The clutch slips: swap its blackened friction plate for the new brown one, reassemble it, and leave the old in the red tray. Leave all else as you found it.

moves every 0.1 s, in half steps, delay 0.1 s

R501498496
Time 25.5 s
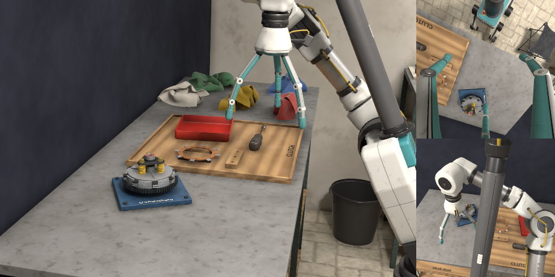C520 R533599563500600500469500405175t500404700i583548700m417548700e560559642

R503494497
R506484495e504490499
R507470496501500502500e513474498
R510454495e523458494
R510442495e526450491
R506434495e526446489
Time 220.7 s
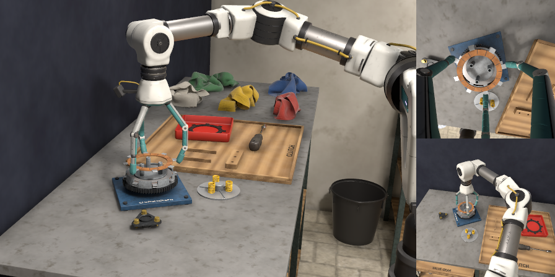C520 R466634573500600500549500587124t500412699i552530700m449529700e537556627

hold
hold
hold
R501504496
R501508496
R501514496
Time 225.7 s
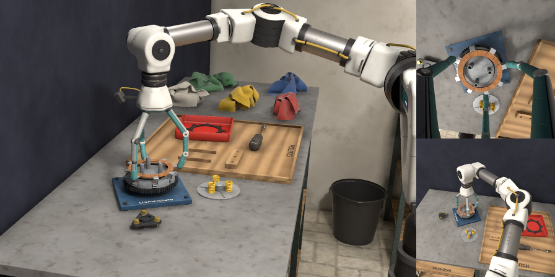C520 R466636573500600500549500587125t500414700i552531699m448531699e537557627

hold
R501500496498502499500
R500504494
R500508494
R502512494i486489500m514489500
R501512496
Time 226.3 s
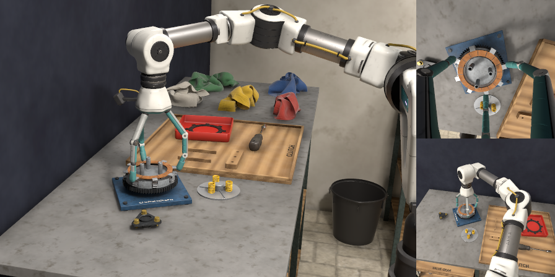C520 R465638573500600500550500587125t500414699i552531699m448531699e537558627

R502512499
hold
hold
hold
hold
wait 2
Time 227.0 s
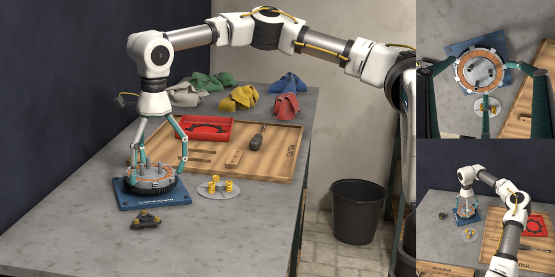C520 R465640573500600499550500587125t500414699i552530699m448530699e537559627

R501500498
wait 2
Rt500511502i489490500m511491500
Rt500509502i491491500m508492500
Rt500508501i493492500m507494500
Rt500508501i494494500m506495500
Rt500507501m505495500
Rt500507502i494495500
Ri495495500
Rt500501501i504502500m496502500
hold
Ri504502500m496503500
Rt500501501i504502500m496503500
Ri503502500m497502500
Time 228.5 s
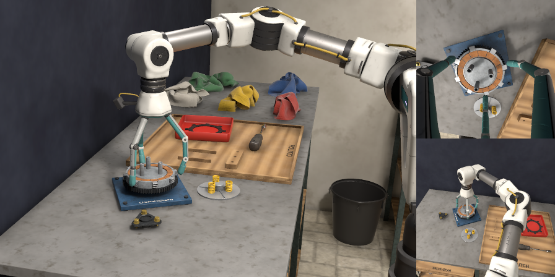C520 R465640573500600499550500587133t500413699i557532699m443533699e537559627

Rm497501500
Rt500501501i502501500
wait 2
Rt500499500
hold
Rt500498500
Rm499501500
Ri501501500
R503496497t500497500m499501500
R501486496i501501500m499501500
R501472496t500497500
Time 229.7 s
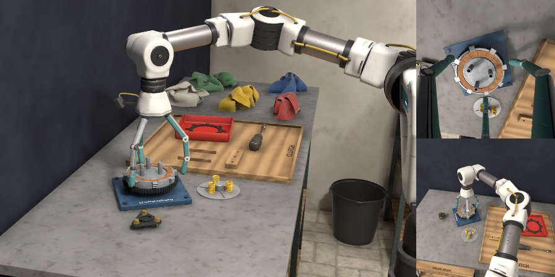C520 R465639573500600500550500587143t500407700i561535700m438535700e537559627

R499462496t500496499
R502462494
R502472494
hold
hold
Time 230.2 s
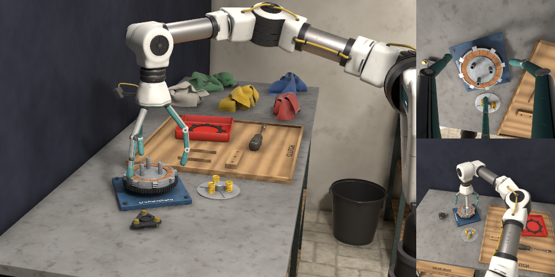C520 R465633572500600500550500587146t500404699i561535700m438535700e537557626

hold
R502496499t500503500i498499500m502499500
R502490499t500509500i496498500m504498500
R504474499t500512500i496498500m504498500e504488499
R511458499499494502500t500512500i497498500m504498500e508474502
R542446500501478502500t500512500i498499500m502499500e522468525
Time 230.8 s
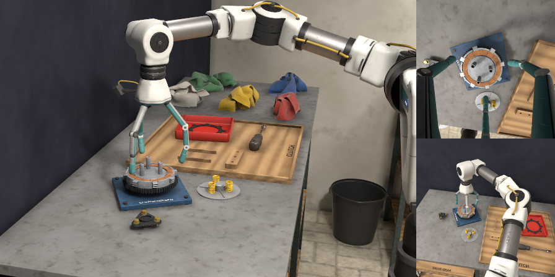C520 R465630572500600499549501587131t500418700i558533699m443533699e538554626

R579448502502458501500t500512500e536468550
R616462502500438500500t500512500e548476570
R638480504501424498500t500501500i497498500m503498500
R648500505501418498500t500504500i490495500m510494500
R642518506501422498500t500504500i501500500m499500500
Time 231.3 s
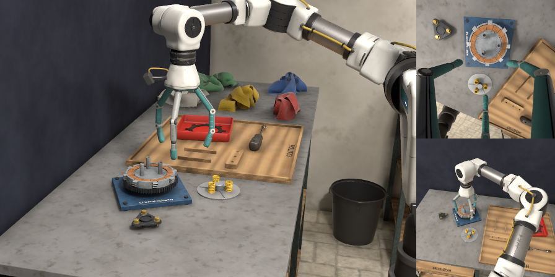C520 R488624574499600500507500600115t500430700i553530699m447530699e548549641

R616546502501436498500t500508500i497498500m503498500
R585572500501454498500t500502500i505503500m495503500
R550580500501472498500m497502500e505538524
R523568498e499532512
R511542497e498518506
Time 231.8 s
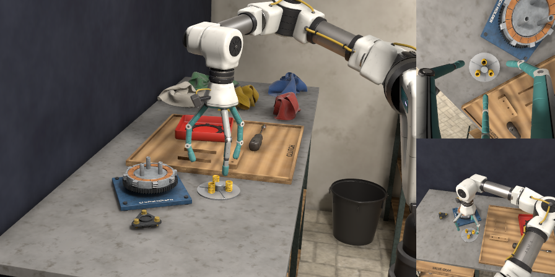C520 R505637575499600500474500597116t500435700i555532700m444532700e553554650

R506524495
hold
hold
hold
hold
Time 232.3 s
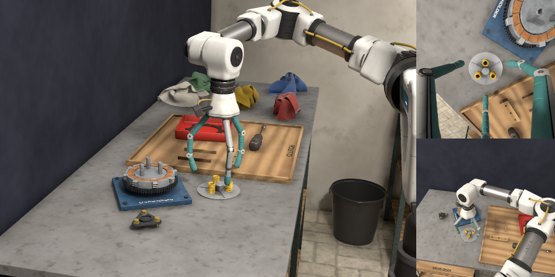C520 R506640575500600500474500597116t500435700i556532700m444532700e552556650

R501498498
Rt500505500i495497500m505497500
R501500498t500511500i491494500m510495500
R501502498t500512500i490494500m510494500
Rt500512500i490494500m510494500
Rt500512500i490494500m510494500
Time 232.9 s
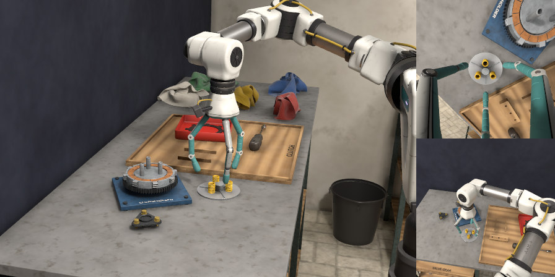C520 R506640575500600500474500597089t500449700i545525700m455526700e552556650

Rt500512500i489494500m510494500
R503500497t500512500i489494500m510494500
Rt500512500i489494500m511494500
Rt500512500i489494500m511494500
R501500498t500501500i495497500m505497500
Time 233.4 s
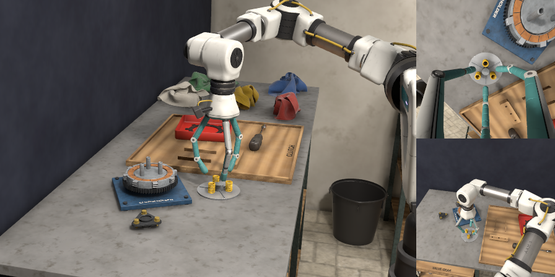C520 R506641575500600500474500597049t500470700i527516700m473516700e552556650

Rt500505499i494496499m506496499
Rt500503500i498499500m502499500
Rt500505500i497498500m504498500
R502500499t500502499i496498499m504498499
R502500499500498500500t500508498i488493497m512493497
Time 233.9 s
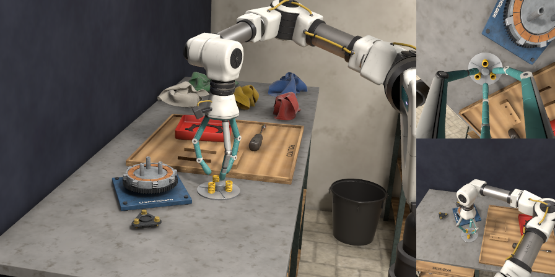C520 R506641575500600500474500597036t500475699i521512699m479512699e552556650

Rt500502500i498499500m502499500
Rt500505499i495497499m505497499
R501498496t500496501i506504502m494504502
R501500496
hold
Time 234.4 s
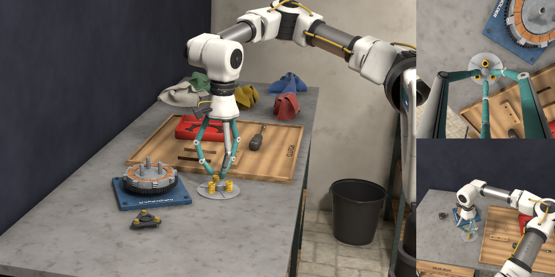C520 R506641575500600500473500596032t500477699i519511699m481511699e552557650

Rm498501500
hold
R502500499
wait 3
R501504496
R501512496
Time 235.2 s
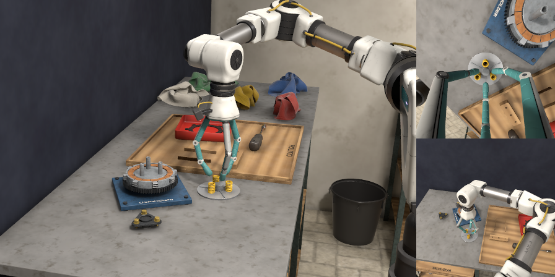C520 R506642575500600500473500596036t500476699i521512700m479512699e552557650

R501524498
R501532498
R502534499
R503530497
R501520496
